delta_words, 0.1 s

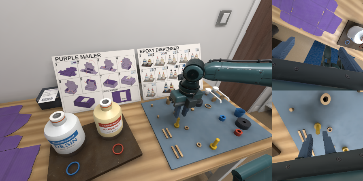R 189 393 363, 0 100 0, 97 0 24, 26. L -542 65 133, 0 100 0, 88 0 47, 110. Base. Head -19 36. Camera 488, 0 59 80, 100 0 0

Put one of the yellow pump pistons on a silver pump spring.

R down 22 away 1 tipaway 0 L right 0 E501500
